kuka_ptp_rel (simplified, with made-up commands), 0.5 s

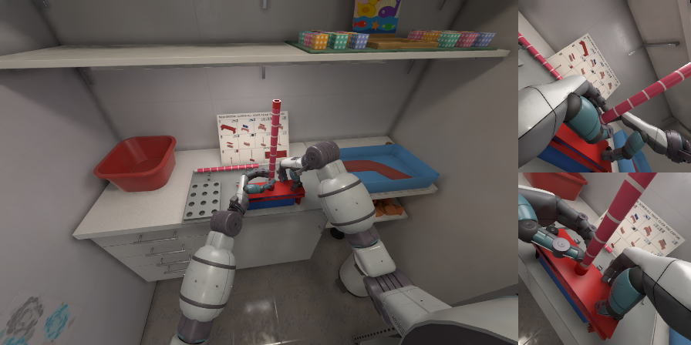R joints 28 24 -9 113 34 -90 -2, 642 -215 992, 0 0 -100, 92 40 0, 45, tips 21 25 153, 30 90 155, 6 91 154. L joints 10 2 -21 111 33 -26 62, 622 -120 1055, 31 -95 -1, -95 -31 0, 33, tips 21 -32 153, 30 -85 155, 6 -85 155. Torso joints 565. Base. Head -8 42. Camera 112 -9 1552, 74 -10 -67, -14 -99 0

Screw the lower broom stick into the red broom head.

R: PTP_REL {A1 0.14, A2 -0.10, A3 -0.20, A4 -0.06, A5 -0.19, A6 -0.07, A7 0.09}
R: GRIP(52.1)
R: SET_index({index_x 0.4, index_y 1.0, index_z 0.0})
L: PTP_REL {A1 2.87, A2 -1.10, A3 -0.21, A4 -3.65, A5 0.32, A6 0.62, A7 -0.27}
L: GRIP(29.4)
L: SET_index({index_x 0.1, index_y 2.1, index_z -0.3})
L: SET_middle({middle_x -0.6, middle_y 2.1, middle_z -0.2})
SET_base({forward 0.0, left 0.2, turn_left 0.04})
